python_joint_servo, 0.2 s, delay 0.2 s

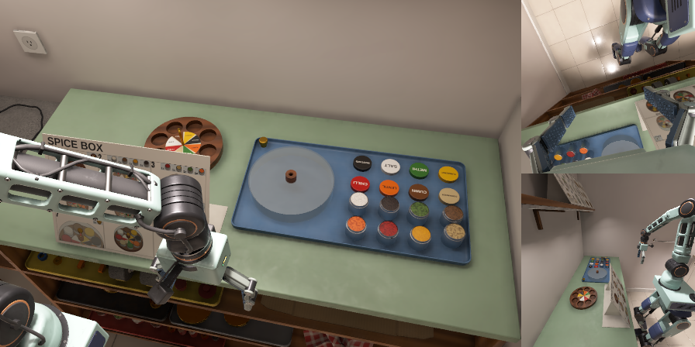R joints 2 2 -61 127 2 52 -65, 188 -299 262, 0 0 -100, 0 100 0, 138. Torso joints 395. Base. Camera -100 -522 1043, 58 21 -79, 27 -96 -6
arm.servo_j([0.038, 0.039, -1.065, 2.210, 0.043, 0.913, -1.129])
arm.gripper.move(0.138)
torso.move(0.395)
base.move(0.000, 0.000, 0.000)

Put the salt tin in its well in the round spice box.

arm.servo_j([0.039, 0.040, -1.066, 2.210, 0.045, 0.913, -1.131])
base.move(0.006, -0.033, 0.007)
